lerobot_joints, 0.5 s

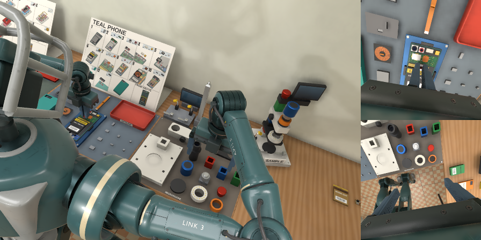R joints 5 105 17 122 -65 100 -144, 309 -368 1053, 0 0 -100, 0 -100 0, 110. L joints 91 42 -105 105 -93 76 -117, 444 175 829, 0 0 -100, 0 -100 0, 7. Torso joints 336. Base. Camera -194 -404 1675, 68 19 -71, 40 -91 14
{"right_j1.pos": 5.1, "right_j2.pos": 105.2, "right_j3.pos": 17.5, "right_j4.pos": 122.2, "right_j5.pos": -64.8, "right_j6.pos": 100.1, "right_j7.pos": -143.9, "right_grip.pos": 100, "left_j1.pos": 91.1, "left_j2.pos": 42.5, "left_j3.pos": -105.0, "left_j4.pos": 104.9, "left_j5.pos": -93.1, "left_j6.pos": 76.0, "left_j7.pos": -117.5, "left_grip.pos": 6, "t1.pos": 335.8, "forward.pos": 0.0, "left.pos": 0.0, "turn_left.pos": 0.0}

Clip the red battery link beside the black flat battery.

{"right_j1.pos": 5.1, "right_j2.pos": 105.2, "right_j3.pos": 17.5, "right_j4.pos": 122.2, "right_j5.pos": -64.8, "right_j6.pos": 100.1, "right_j7.pos": -143.9, "right_grip.pos": 100, "left_j1.pos": 90.3, "left_j2.pos": 42.5, "left_j3.pos": -105.4, "left_j4.pos": 104.6, "left_j5.pos": -93.9, "left_j6.pos": 75.3, "left_j7.pos": -117.5, "left_grip.pos": 0, "t1.pos": 335.8, "forward.pos": -0.1, "left.pos": 0.1, "turn_left.pos": 0.0}
